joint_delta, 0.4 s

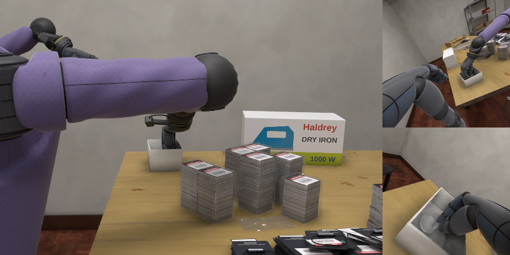R joints 109 28 -107 86 86 -31 11, 655 -54 30, 7 10 -99, 63 77 12, 0, tips 16 32 106, 26 42 107, 7 42 107. L joints 95 55 -56 109 94 -66 20, 568 184 213, -5 -34 -94, -79 59 -16, 83, tips 17 11 104, 26 -92 107, 7 -92 107. Torso joints 160. Camera -75 -767 326, 74 64 -21, 66 -75 1

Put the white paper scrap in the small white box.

R497501500499498502499516t501491499i500516500m500516500 Lt500500500i500500500m500500499
